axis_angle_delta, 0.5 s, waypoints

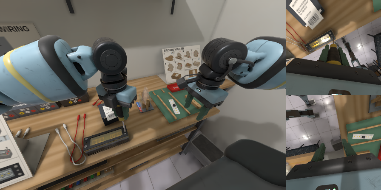R 354 -302 191, 0 0 -100, 100 -1 0, 55. L 434 -39 195, 0 0 -100, -67 -74 0, 29. Base. Head -21 39. Camera 193 -31 472, 72 -28 -63, -36 -93 0

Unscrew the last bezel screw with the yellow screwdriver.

right position: 0.0 0.0 0.0
left position: 0.0 0.0 -0.5; rotation: 0.00 -0.01 1.00 4.6; gripper: 0.0
base: 0.0 0.0 0.0
